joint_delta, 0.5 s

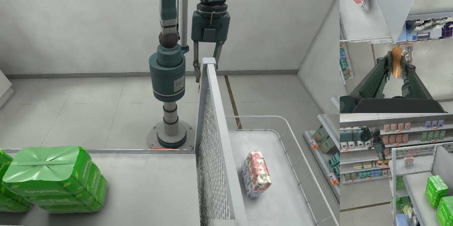R joints 31 7 98 -4 82 21, 669 -403 187, 8 -13 -99, -78 -63 2, 29. Torso joints 323. Camera 1020 -875 619, -52 44 -74, 68 73 -4

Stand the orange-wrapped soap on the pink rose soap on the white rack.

R458592461511502512495
